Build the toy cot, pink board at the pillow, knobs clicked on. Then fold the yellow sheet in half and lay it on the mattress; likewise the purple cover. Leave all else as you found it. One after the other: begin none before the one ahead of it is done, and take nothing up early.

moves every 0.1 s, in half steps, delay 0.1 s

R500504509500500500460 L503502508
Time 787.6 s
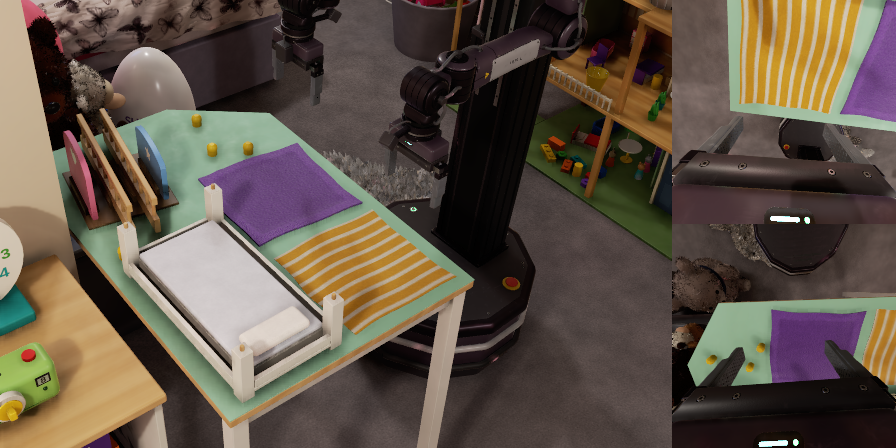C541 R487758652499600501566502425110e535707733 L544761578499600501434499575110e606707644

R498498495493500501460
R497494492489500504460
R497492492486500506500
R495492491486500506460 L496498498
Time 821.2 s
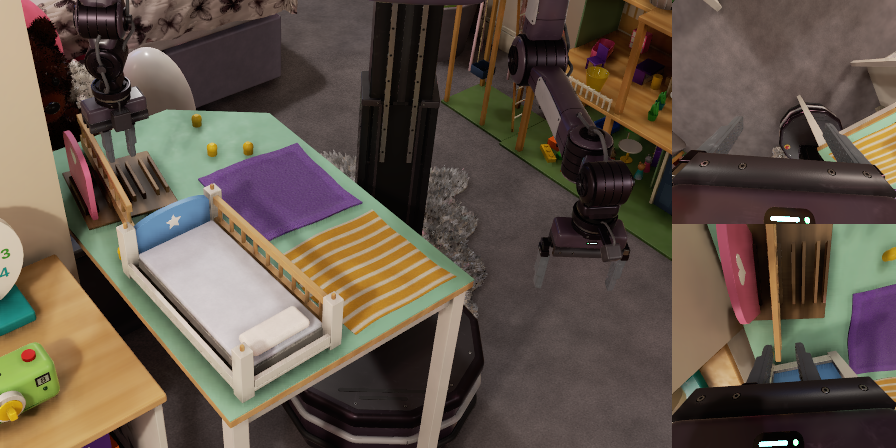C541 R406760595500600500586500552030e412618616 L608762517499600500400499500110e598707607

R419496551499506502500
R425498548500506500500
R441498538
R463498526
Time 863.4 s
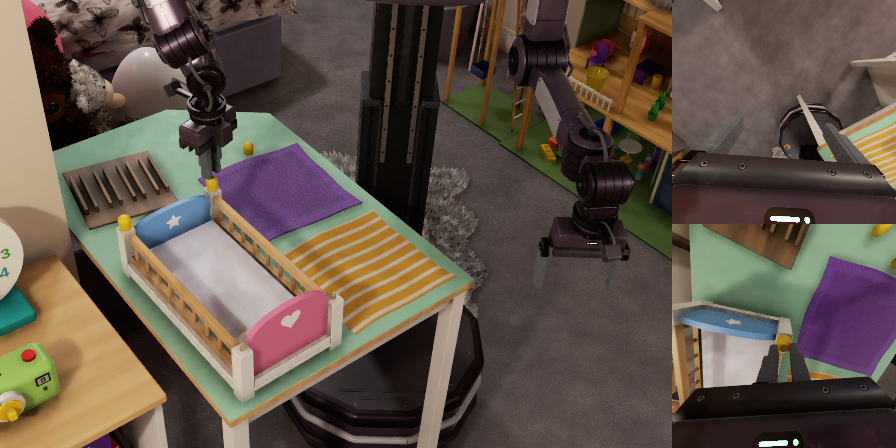C541 R449763587500600500554500584007e411632612 L608762517499600500400499500110e598707607

R502502501
R504508502
R503518504
R501522503
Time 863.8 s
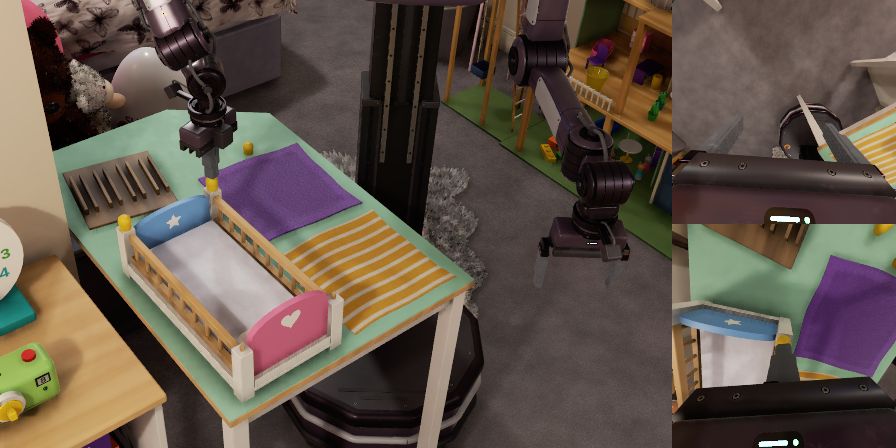C541 R449765587500600500554500584000e411633612 L608762517499600500400499500110e598707607

R499522502
R499526502
R499532502
R499534502
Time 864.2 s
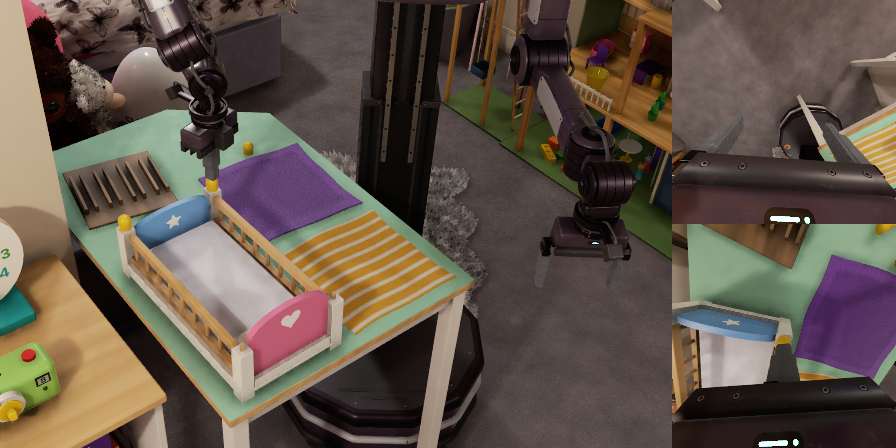C541 R449765587499600500554501584000e411634611 L608762517499600500400499500110e598707607

hold
hold
R499516502
R499498506501500498540
R499476515
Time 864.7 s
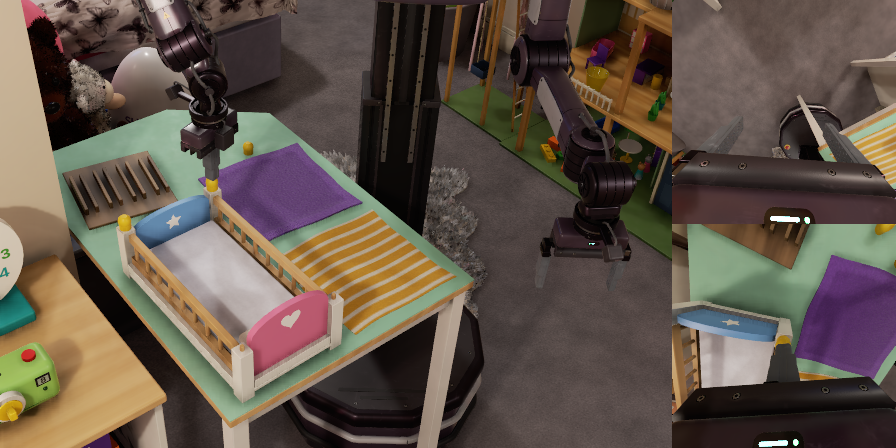C541 R449765587499600500554500584000e411634611 L608762517499600500400499500110e598707607

R498458526
R500468536
R499488542e501476516
R497506552e500488513
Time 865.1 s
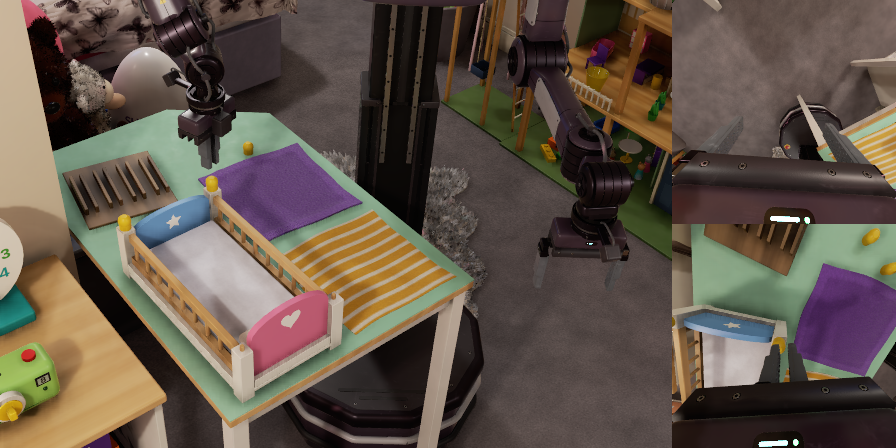C541 R448760592500600500554500584017e411627614 L608762517499600500400499500110e598707607

R492520561
R490530575
R492536585
R492540589
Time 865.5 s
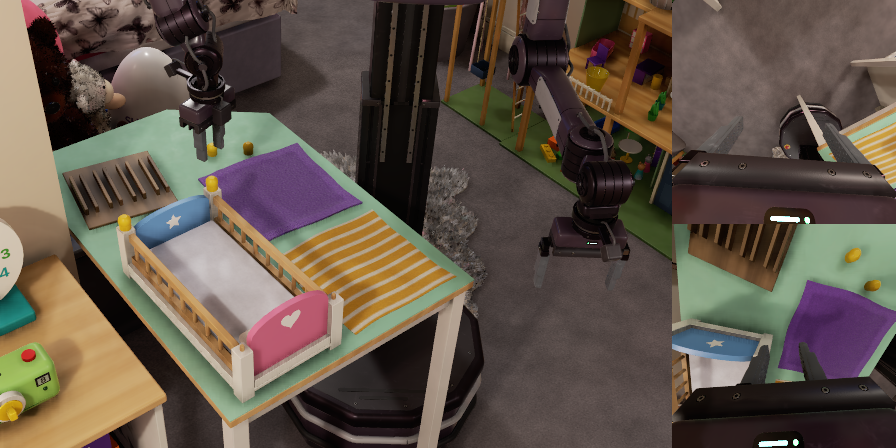C541 R447764605500600500554500584040e411627615 L608762517499600500400499500110e598707607

R491542591
R492542589
R492542588
R491542587
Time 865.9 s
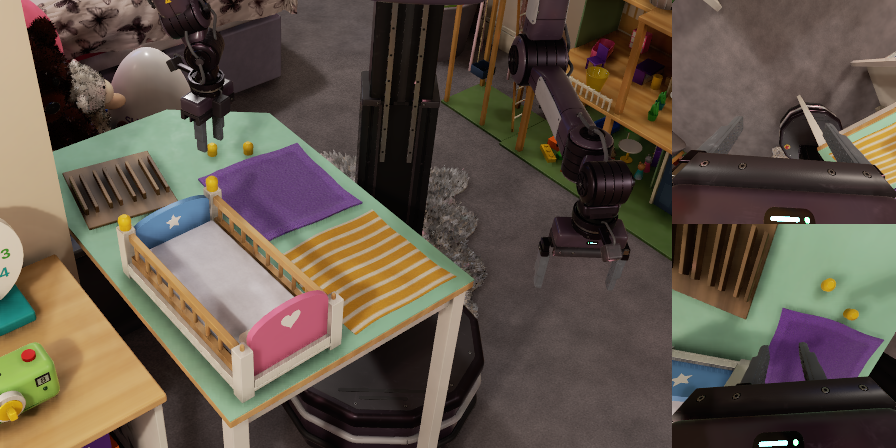C541 R444773625500600500554500584040e411635613 L608761517499600500400499500110e598707607

R491542587
R492540585
R492536579
R495528560
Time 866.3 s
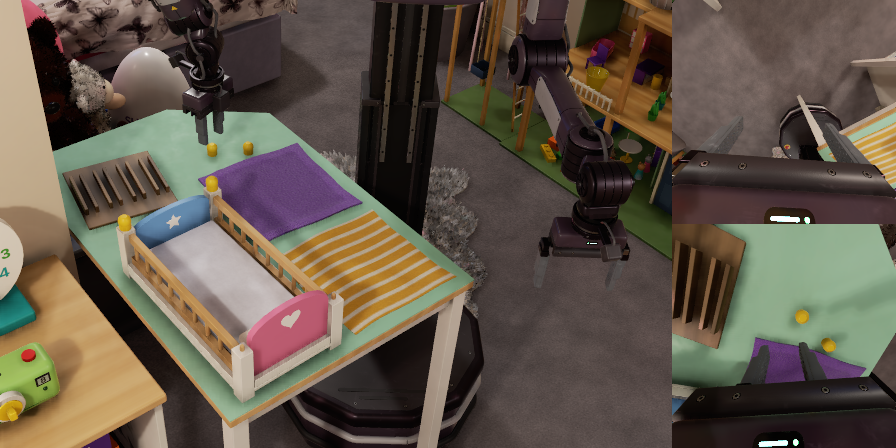C541 R442782644500600500554500584040e413650614 L608762517499600500400499500110e598707607

R498520541
R499510520
hold
hold
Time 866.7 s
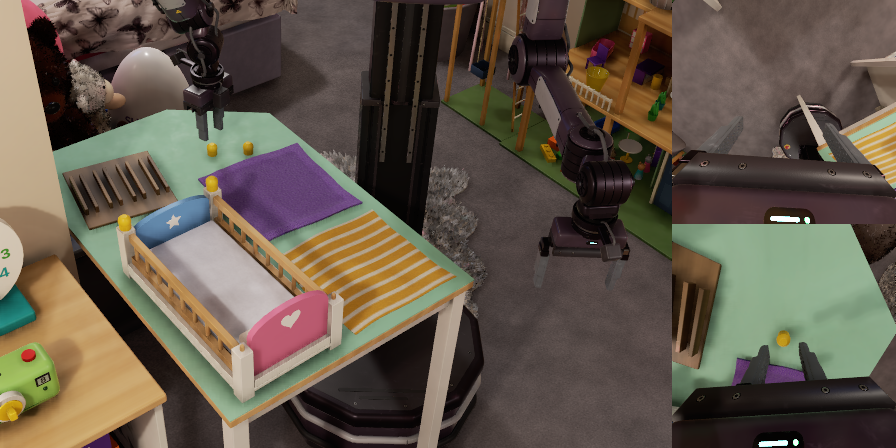C541 R441787653500600500554500584040e415657616 L608762517499600500400499500110e598707607

hold
hold
R501512503
R502528501
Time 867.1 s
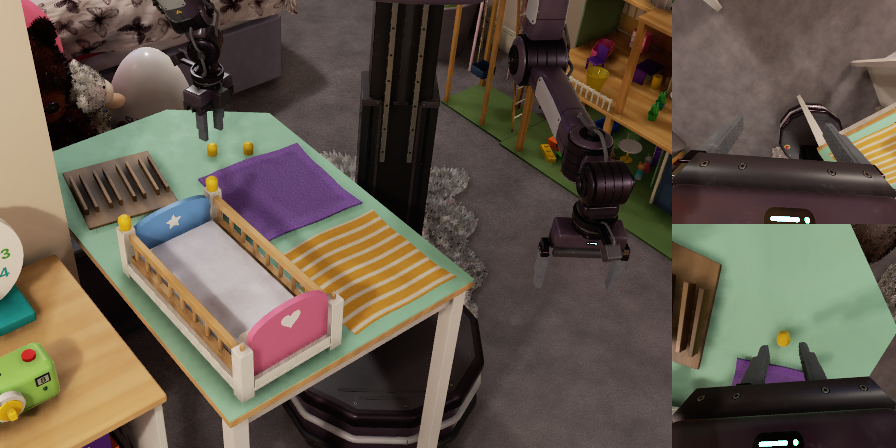C541 R441787653500600500554500584040e415657616 L608762517499600500400499500110e598707607

R502542501e515538496
R502548501e520544496
R501542498
R502528501
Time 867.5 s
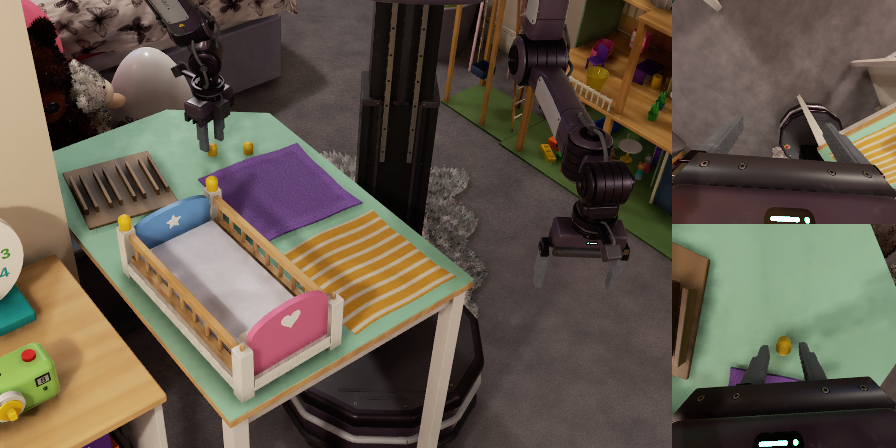C541 R441796653500600500554500584040e418665615 L608762517499600500400499500110e598707607

R503514504
hold
R502500501
R502500501498500499460
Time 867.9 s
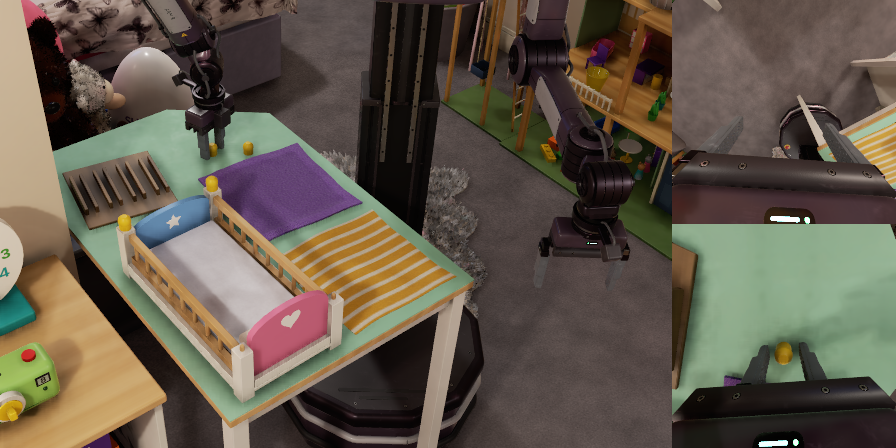C541 R441800653500600500554500584040e420668616 L608762517499600500400499500110e598707607

hold
R501498503
hold
hold
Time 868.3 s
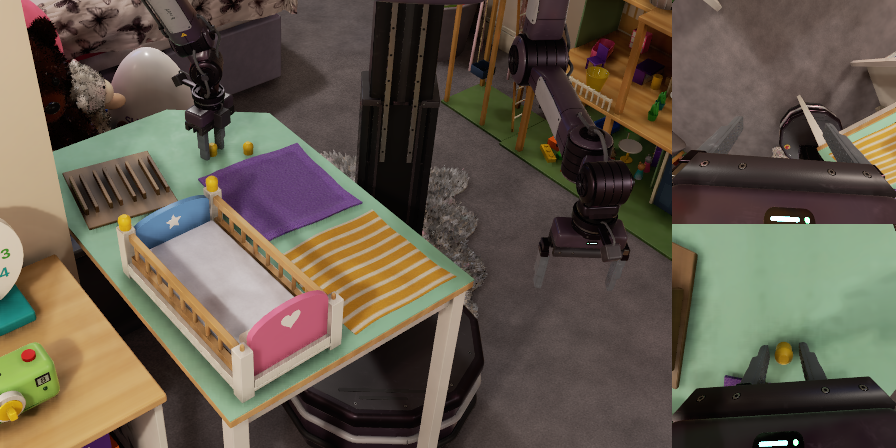C541 R441800653500600500554500584034e420668616 L608762517499600500400499500110e598707607

hold
hold
hold
R502480496500498500500
R504462487
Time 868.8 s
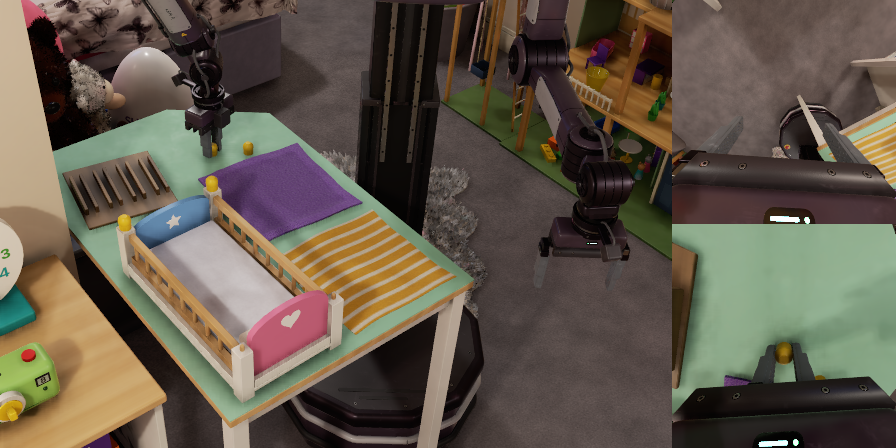C541 R441799653500600500554500584022e420668616 L608762517499600500400499500110e598707607

R508450461500492500500
R513444437499488502500
R516444423499486502500
R517446415500484500500
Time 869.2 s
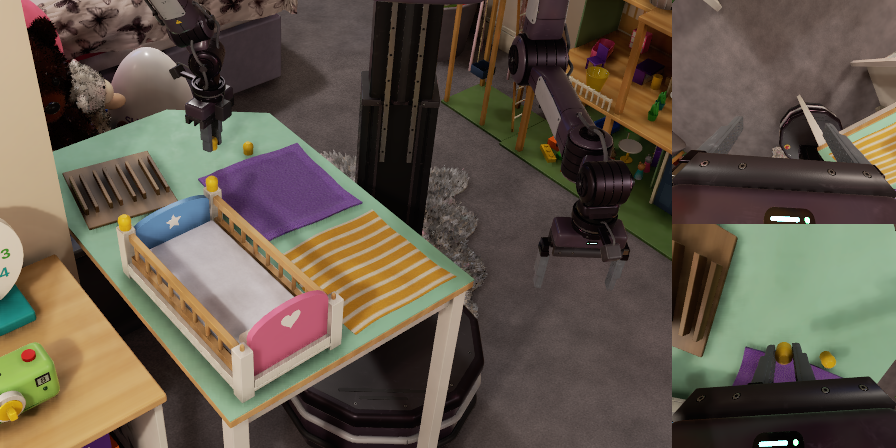C541 R443788642500600500548500587022e415657613 L608762517499600500400499500110e598707607

R517448415501484498500
R517448415500484500500
R517448415500484500500
R518448413500484500500
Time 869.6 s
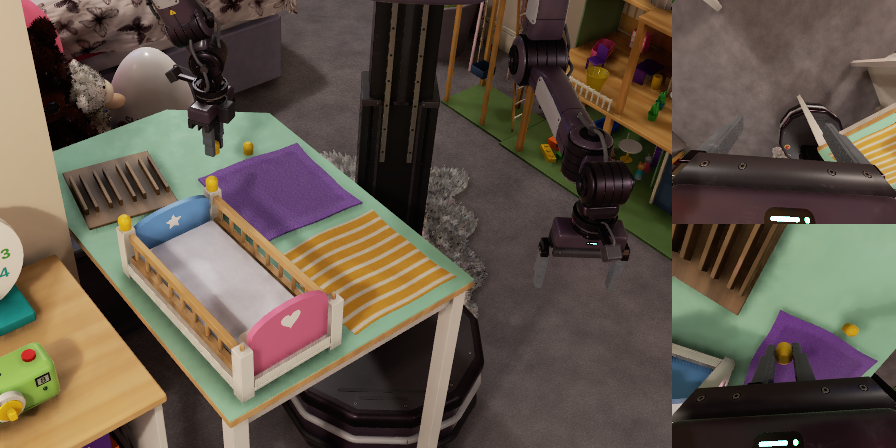C541 R446778625500600500539500592022e411641612 L608762517499600500400499500110e598707607

R518450413500484500500
R518452413500484500500
R518458409500484500500
R519466407500482500500
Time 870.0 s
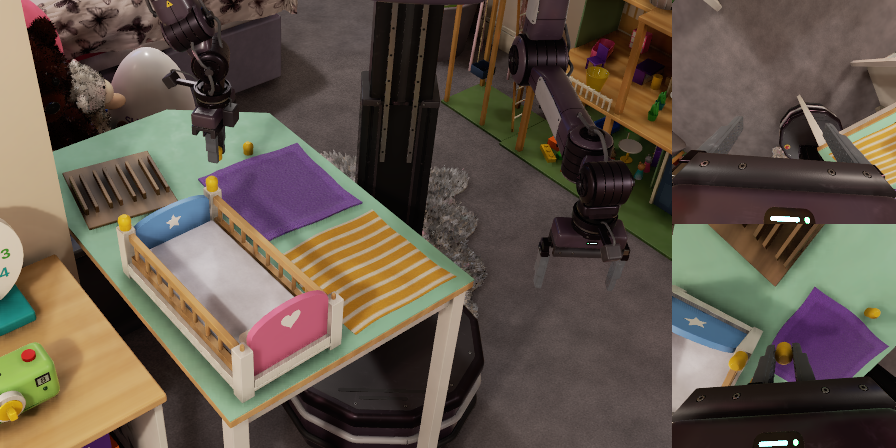C541 R450766603500600500525500597022e411631614 L608762517499600500400499500110e598707607

R520474405500482500500
R521480403500482500500
R519486402500482500500
R519492402500482500500
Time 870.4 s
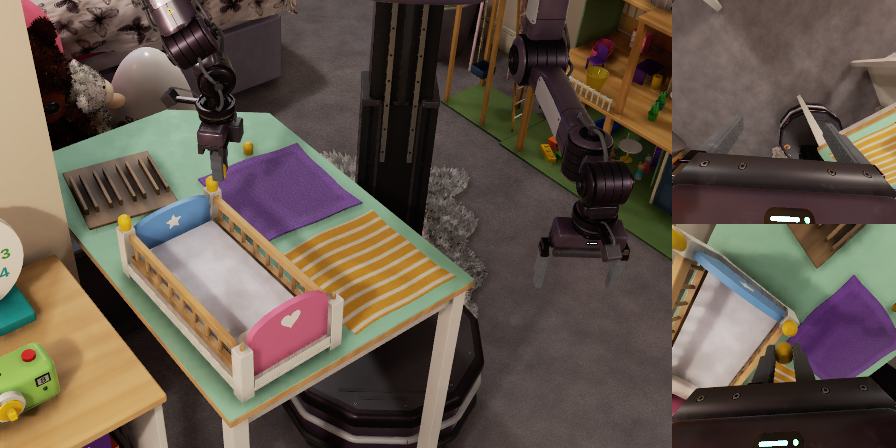C541 R454761584500600500513500599022e411634611 L608762517499600500400499500110e598707607

R520496401499482502500
R522496401499482502500
R521494403500480500500e518544437
R519494402500480500500
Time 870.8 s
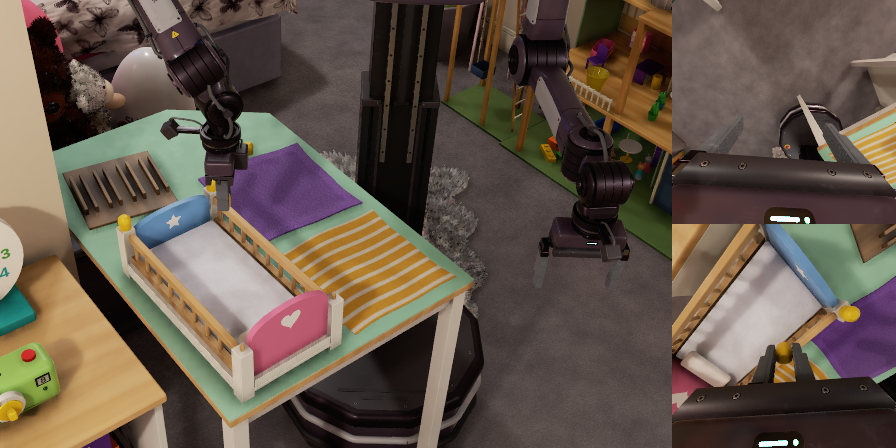C541 R458760559500600500497500600022e413645601 L608762517499600500400499500110e598707607

R520494401499482502500
R522496401499482502500
R520496401500482500500
R519494402500482500500
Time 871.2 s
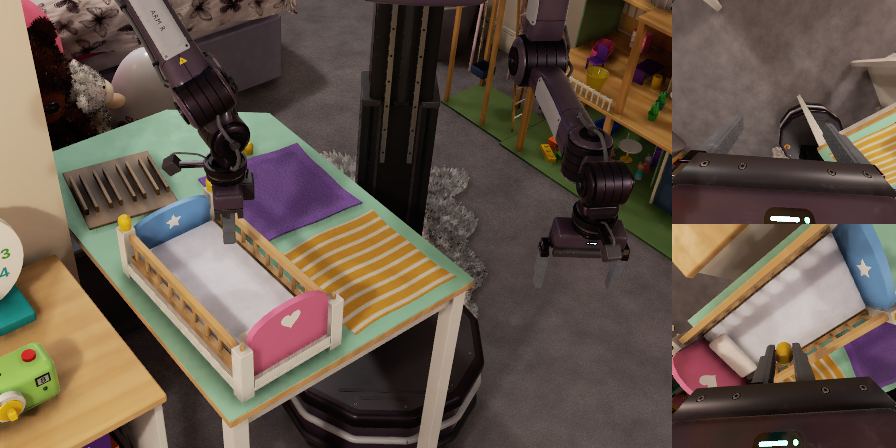C541 R463759536500600500482500598022e418653587 L608762517499600500400499500110e598707607

R520494401499482502500
R522494401499482502500
R522494401498482499500e556508427
R520494401498480499500
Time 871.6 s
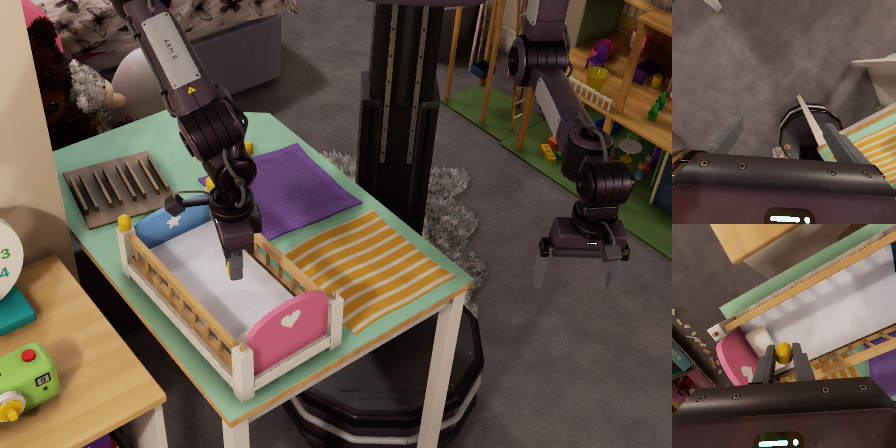C541 R467758513500600500469500595022e428659572 L608762517499600500400499500110e598707607

R518494404499480502500
R517498410499484502500
R514510427497488501500
R510524447498490499500
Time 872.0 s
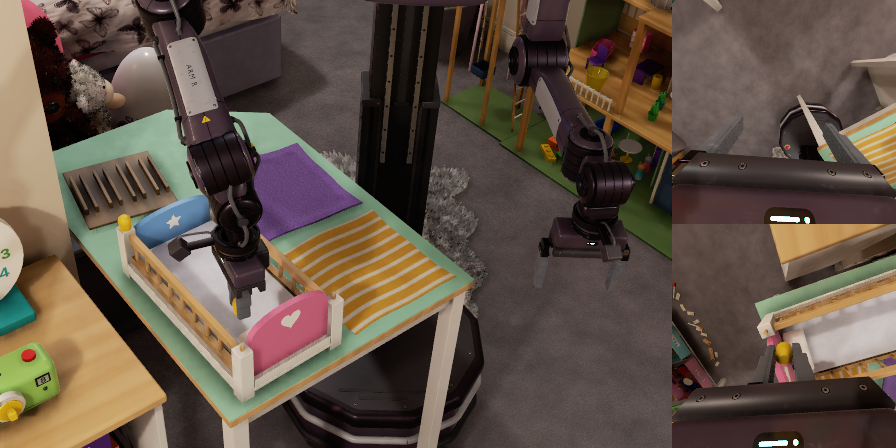C541 R471758492500600500456500590022e443659557 L608762517499600500400499500110e598707607

R505534471
R503534490499498502500
R499522502
hold
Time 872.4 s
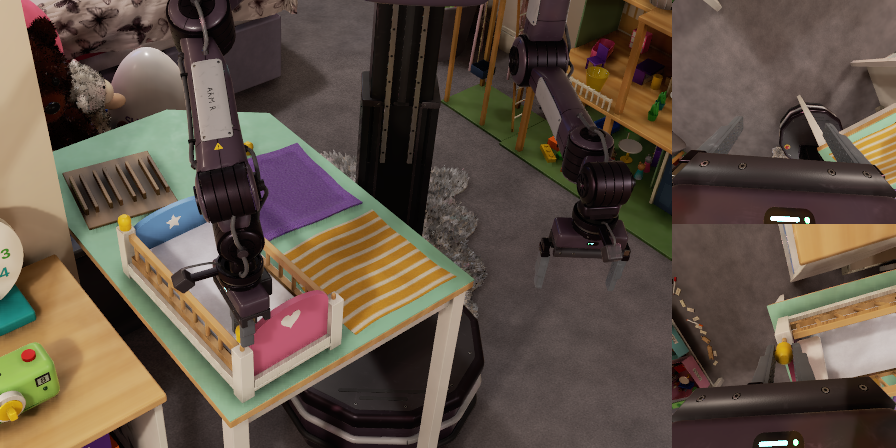C541 R472765486500600500453500588022e455662550 L608762517499600500400499500110e598707608

hold
hold
hold
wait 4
R500506504
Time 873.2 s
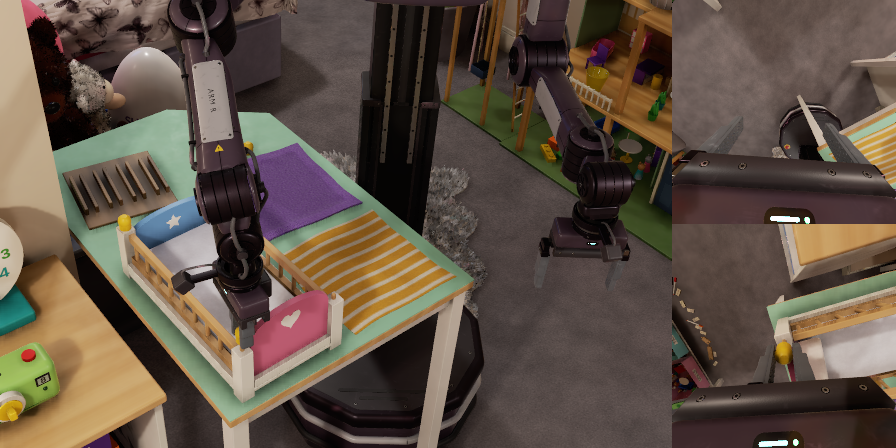C541 R472766486500600500453500588022e455662550 L608762517499600500400499500110e598707607

R497514505
R500514504
R503510504
R501510503
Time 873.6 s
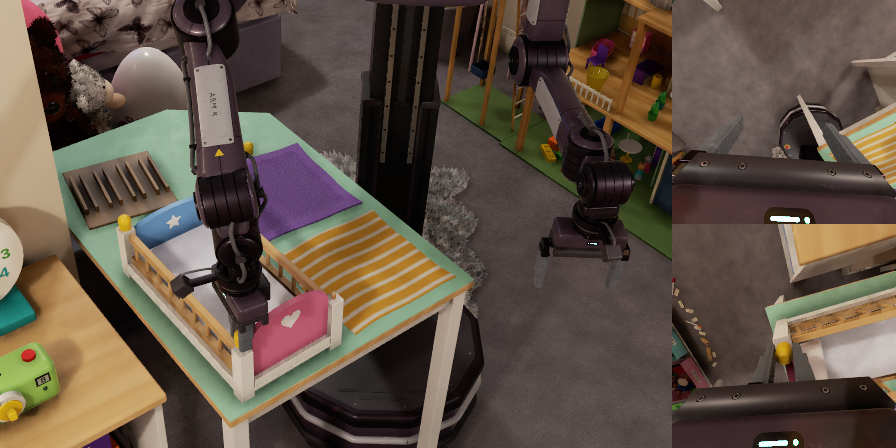C541 R471768487500600500453500588022e457663550 L608762517499600500400499500110e598707607

R501510503
R500506504
hold
hold
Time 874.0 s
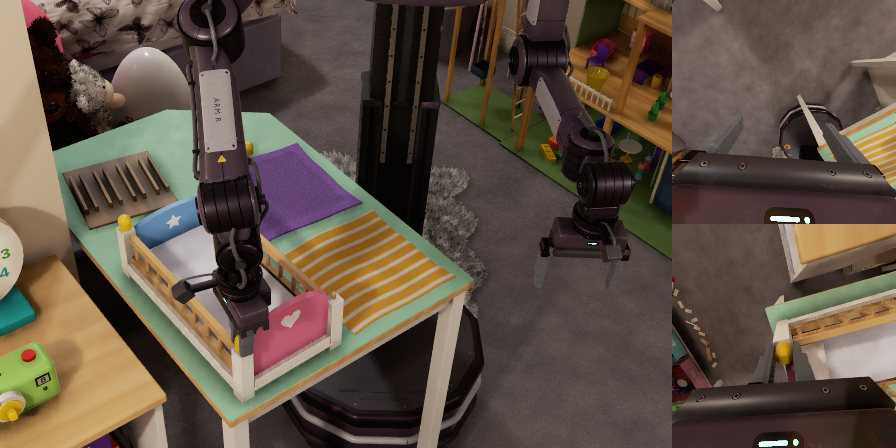C541 R471771486500600500453500588022e459665550 L608762517499600500400499500110e598707607

R502498505
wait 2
R500498504500500500510
R500496504500500500508
R502496505
hold
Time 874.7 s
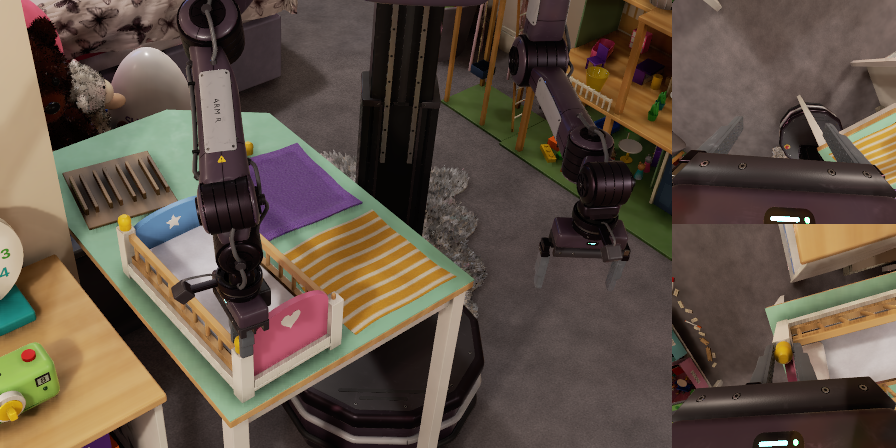C541 R471771487500600500453500588031e458665550 L608762517499600500400499500110e598707607

R501492503
R501480503
R501470503
R500464504
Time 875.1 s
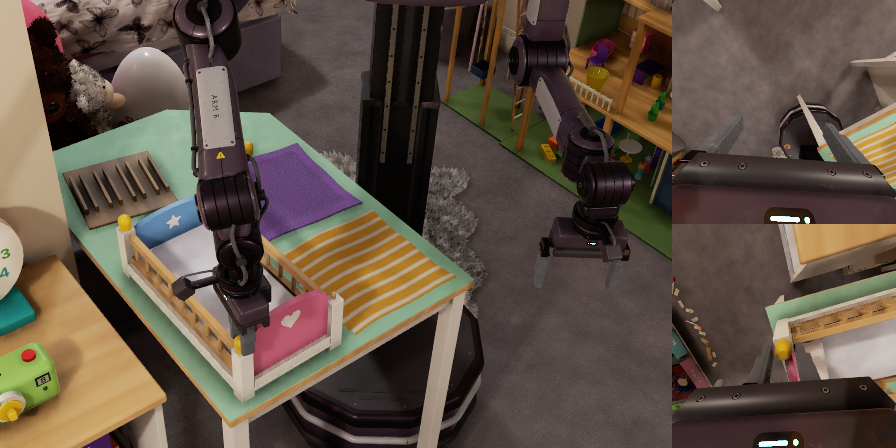C541 R472769487500600500453500588030e457664550 L608762517499600500400499500110e598707607

R500470504500500500470
R500484504
R503492504
hold
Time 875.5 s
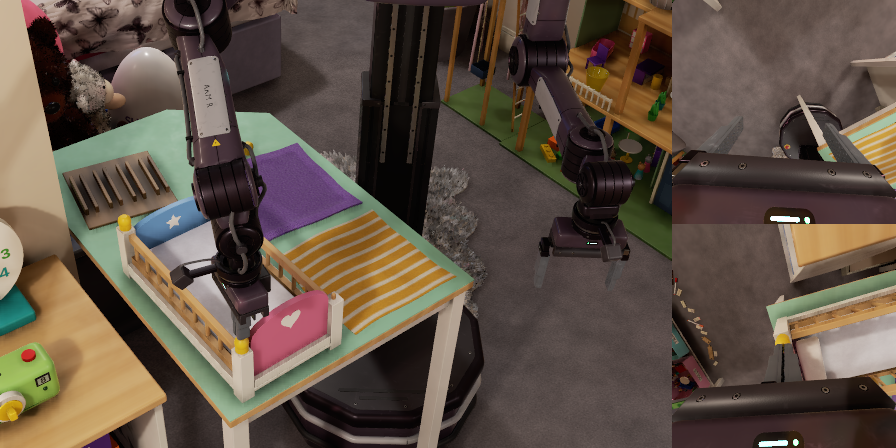C541 R471764487500600500453500588001e454662551 L608762517499600500400499500110e598707607

R501498503
R501502503
R501508503
R501516503
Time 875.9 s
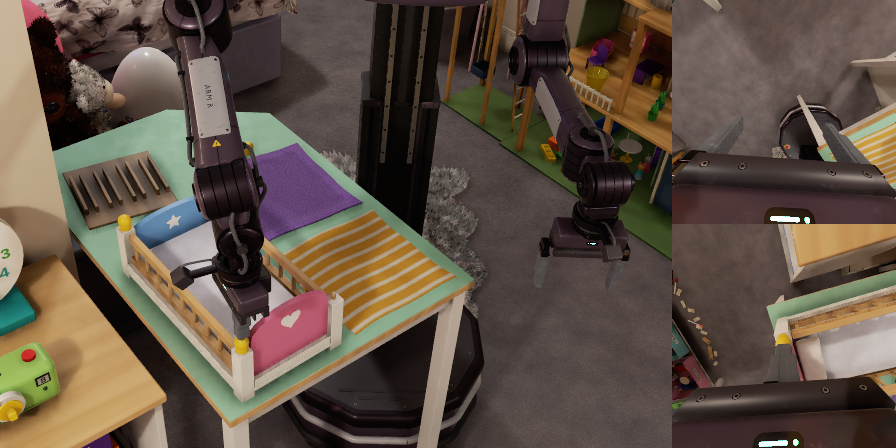C541 R472764487500600500453500588000e454662551 L608762517499600500400499500110e598707607

R501522503498500499500
R500528504
R500536504
R499540506
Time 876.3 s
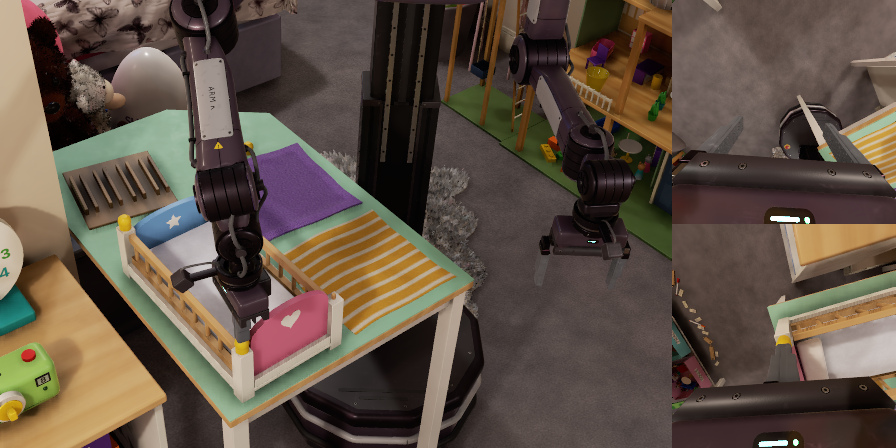C541 R472765486500600499453501588000e456663551 L608761518499600500400499500110e598707607

R499544506503500499500
hold
hold
R499524506
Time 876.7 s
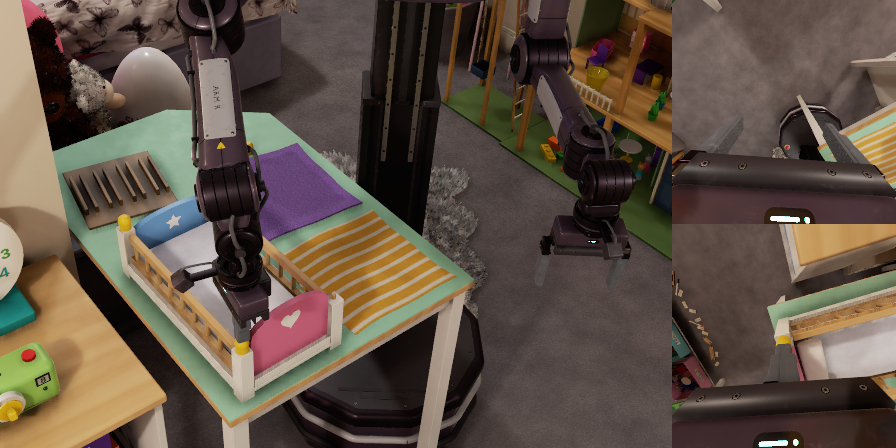C541 R472765486500600499453501588000e458663550 L608761518499600500400499500110e598707607

R499502506501500498540
R500476513
R500450522500504500500
R499450547500510500500
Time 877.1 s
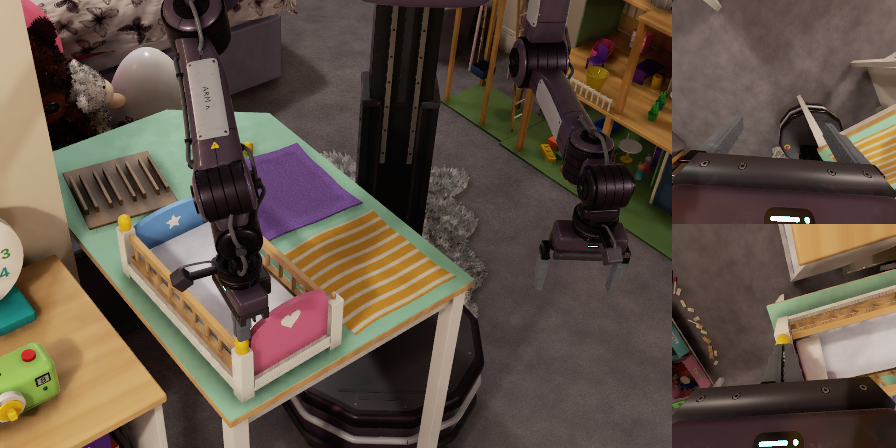C541 R472764487500600500453500588002e453662551 L608762516499600501400499500110e598707607

R497472570498514499500
R494496589500518500500
R494510598500522500500e443498552
R495516600500524500500e448498557
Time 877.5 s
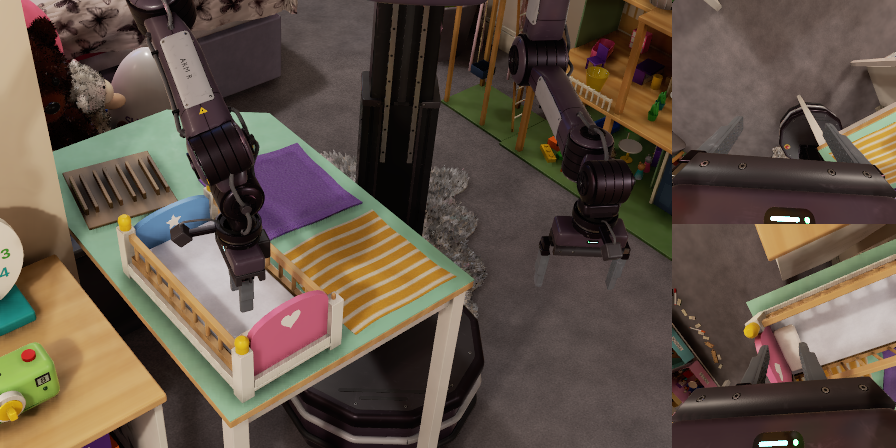C541 R470758503500600500465500593040e439660561 L608761517499600500400499500110e598707608

R497516601501524498500
R496514603501524498500
R495512605500522500500
R496514603500522500500
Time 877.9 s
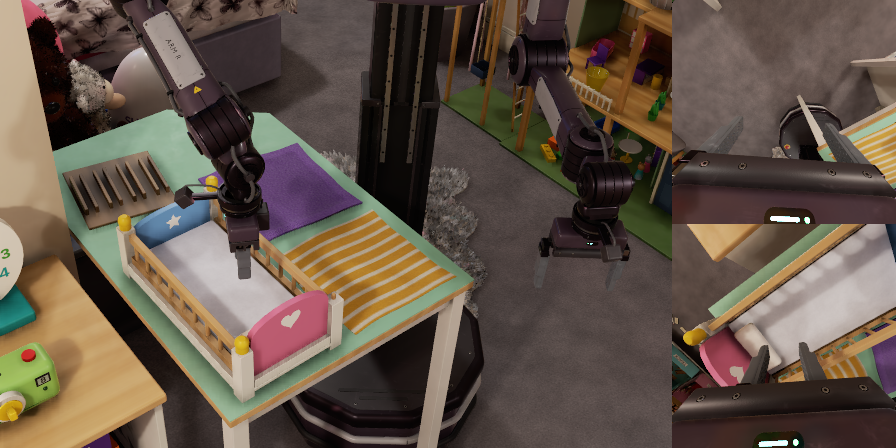C541 R469762525500600499483501598040e427660575 L608762517499600500400499500110e598707607

R496514603502524501500
R494514602502524501500
R495516600501522498500
R496514603501522498500
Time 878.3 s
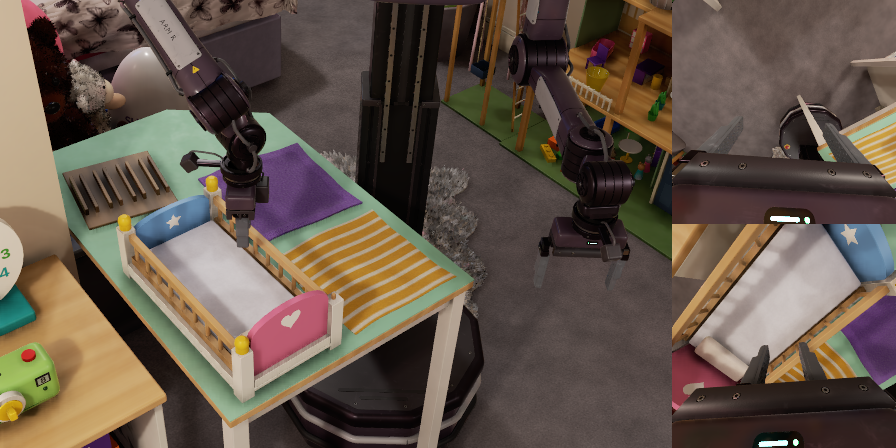C541 R468765548500600500501500600040e419657588 L608762517499600500400499500110e598707607

R496514603500524500500
R496514603500524500500
R494514602500522500500
R494516602500522500500
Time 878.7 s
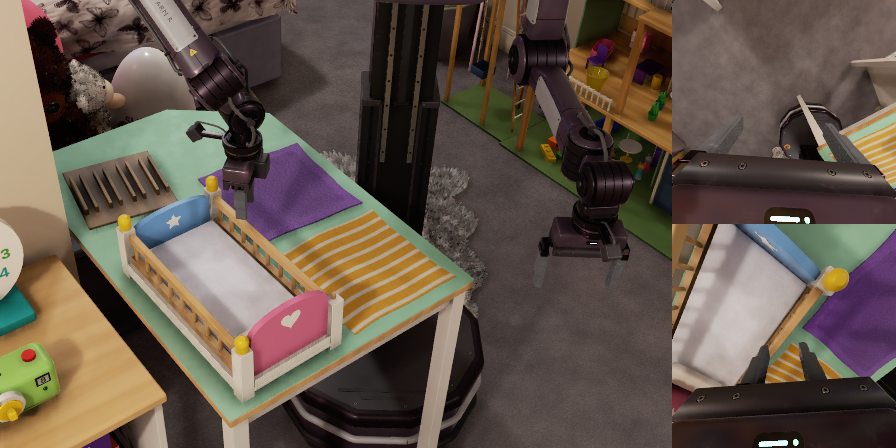C541 R466768567500600500517500599040e415652599 L608762517499600500400499500110e598707607

R495518600500524500500
R495518600500524500500
R494520602500522500500
R497520601498522499500
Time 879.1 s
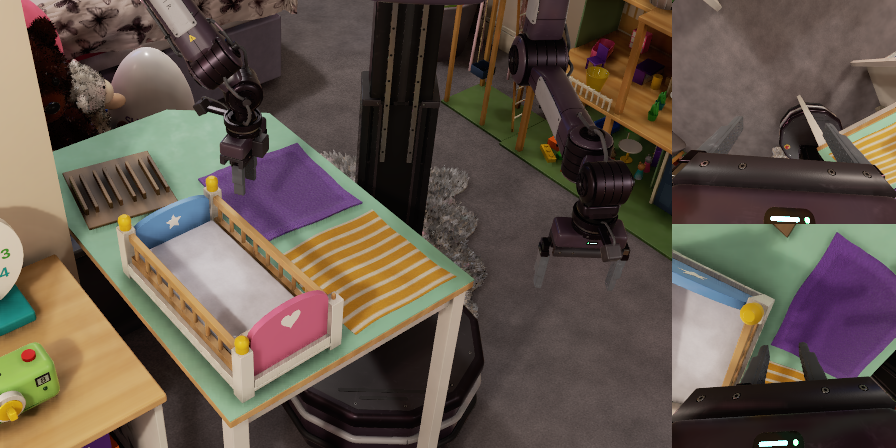C541 R465772590500600500534500594040e412647606 L608762517499600500400499500110e598707607

R497522601498522499500
R495522600500524500500
R496524598500524500500e504522506
R496524598500522500500
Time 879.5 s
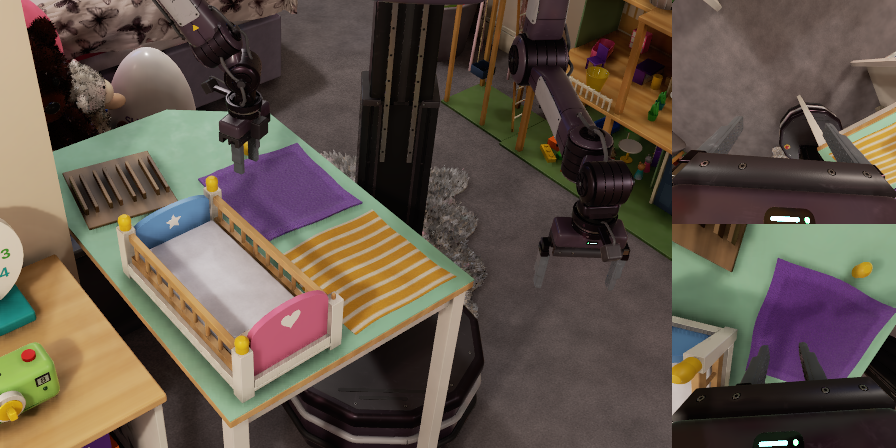C541 R463777615500600500552500585040e412648611 L608762517499600500400499500110e598707607

R497522597498522499500
R497522601500524500500
R495524600500524500500
R495522596499522502500
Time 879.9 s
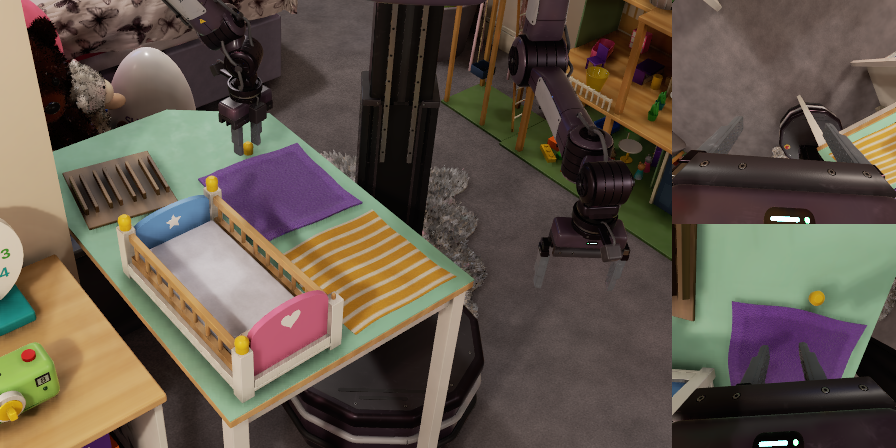C541 R462783637500600500566500575040e414655613 L608762517499600500400499500110e598707607

R496520589499520502500
R498516568500516500500
R499510547500510500500
R500504522
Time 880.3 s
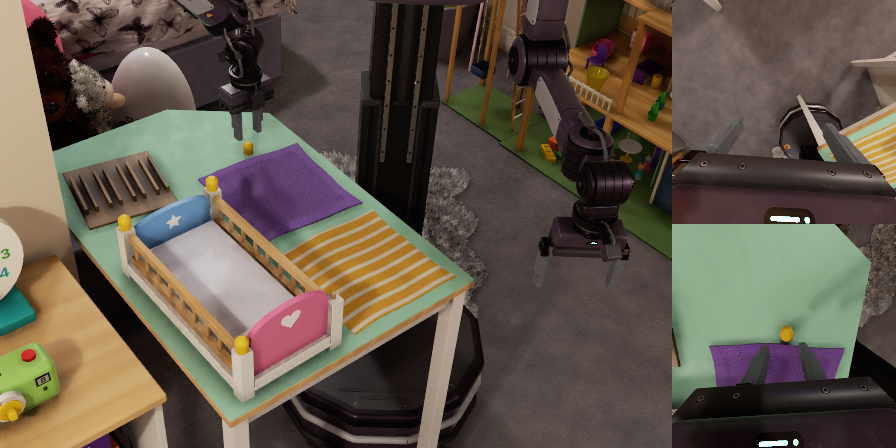C541 R461787654500600500576500565040e418664619 L608762517499600500400499500110e598707607

R503500508500502500500
R502500501
hold
hold
hold
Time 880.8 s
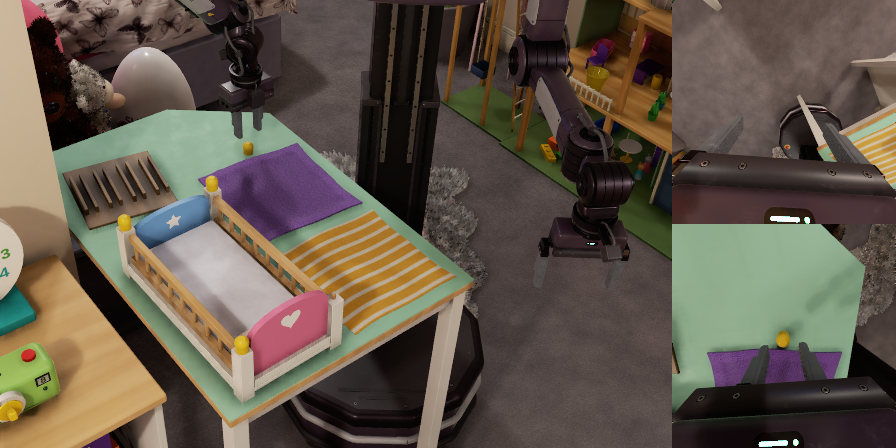C541 R461787655500600500577500564040e419665620 L608762517499600500400499500110e598707607

R502500501
R503502499
hold
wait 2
R501512503
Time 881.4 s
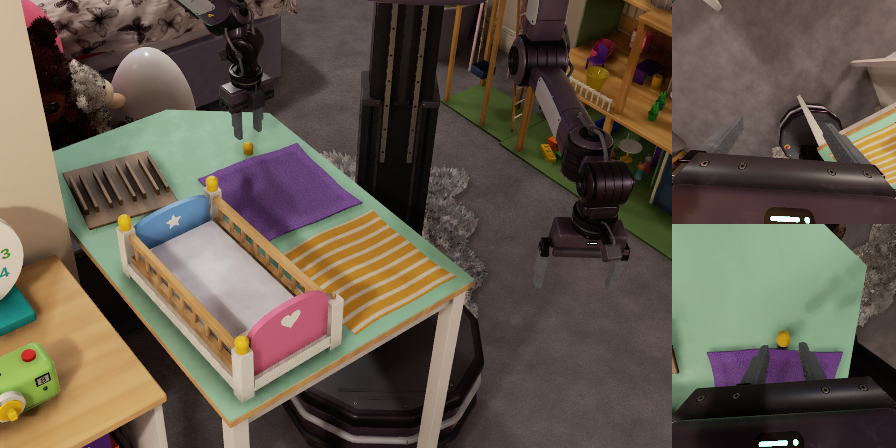C541 R461788655500600500577500564040e419665620 L608762517499600500400499500110e598707607

R501526503
R504540502e515528496
R502546501e520534496
R500540500
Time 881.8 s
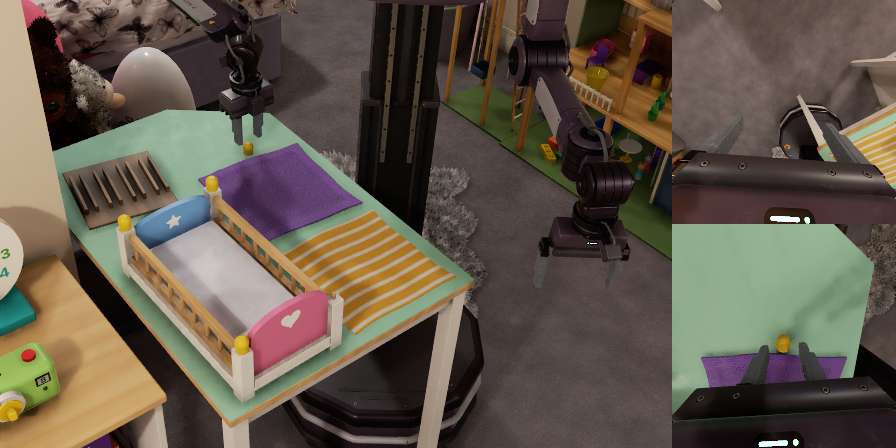C541 R461792655500600500577500564040e421669620 L608762517499600500400499500110e598707607

R500528500
R502514501
hold
R501500503
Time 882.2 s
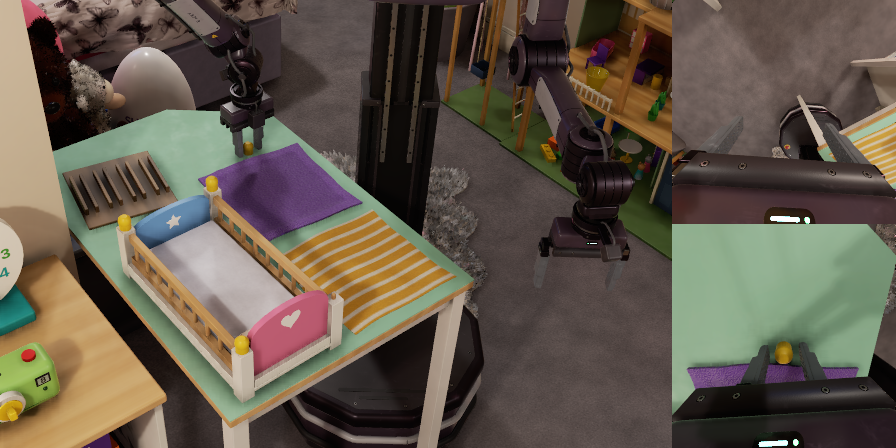C541 R461800655500600500577500564040e424674620 L608762517499600500400499500110e598707607

R501500503500500500460
hold
hold
hold
hold
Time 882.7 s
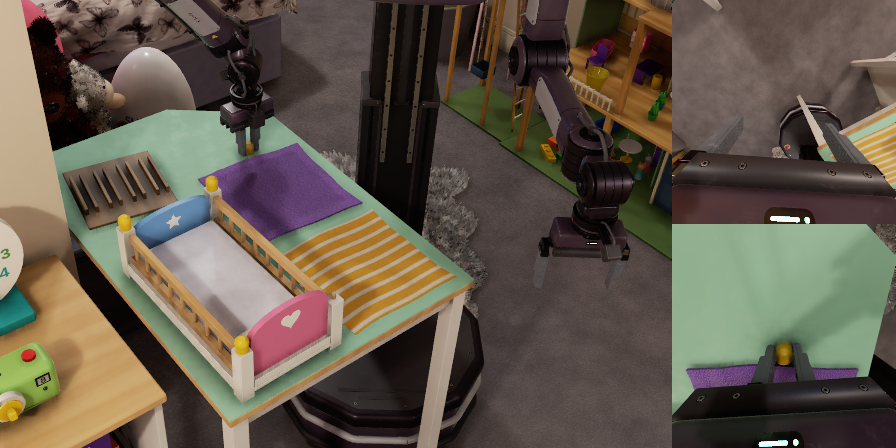C541 R461800655500600500577500564023e424674620 L608762517499600500400499500110e598707607

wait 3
R504478497500498500500
R505458489500496500500
R512452466500490500500
R523456440500482500500
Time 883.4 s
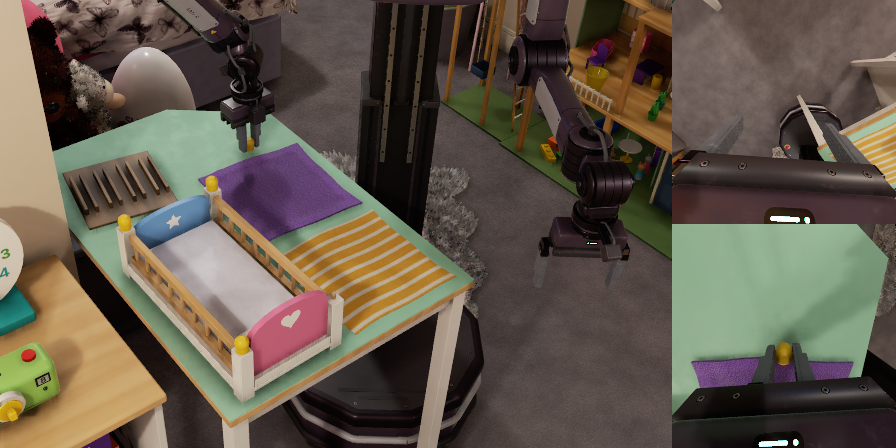C541 R461796654500600500576500565022e422671619 L608762517499600500400499500110e598707607

R529464418499476502500
R533472407500474500500
R535474401500472500500
R534474403500472500500
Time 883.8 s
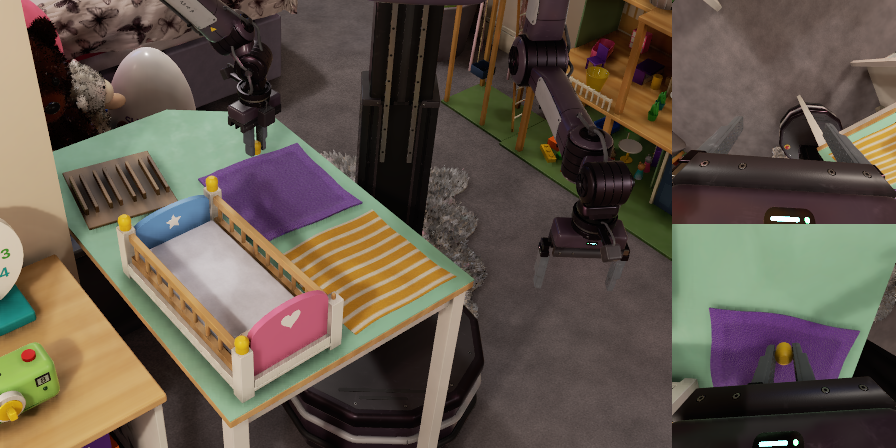C541 R467787637500600500564500577022e417663614 L608762517499600500400499500110e598707607

R536476404500472500500
R534476403500472500500e498490468
R535476401500472500500
R535476401500472500500
